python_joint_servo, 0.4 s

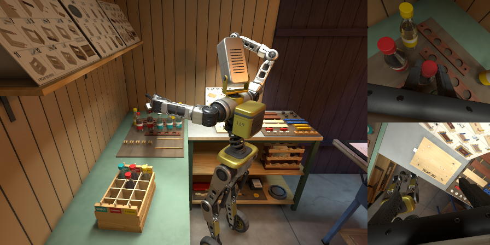R joints 6 138 21 89 -38 111 -164, 302 -356 509, 0 0 -100, 0 -100 0, 110. L joints 92 23 -105 63 -110 43 44, 706 140 172, 67 -11 -73, -16 -99 0, 28. Torso joints 472. Base. Camera -536 997 826, 63 -63 -45, -71 -71 0
right.servo_j([0.109, 2.408, 0.366, 1.557, -0.672, 1.929, -2.865])
right.gripper.move(0.110)
left.servo_j([1.613, 0.406, -1.840, 1.093, -1.920, 0.749, 0.766])
left.gripper.move(0.028)
torso.move(0.472)
base.move(0.000, 0.000, 0.000)

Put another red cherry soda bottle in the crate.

right.servo_j([0.111, 2.408, 0.366, 1.559, -0.672, 1.929, -2.864])
left.servo_j([1.737, 0.419, -1.769, 1.102, -1.813, 0.886, 0.666])
left.gripper.move(0.018)
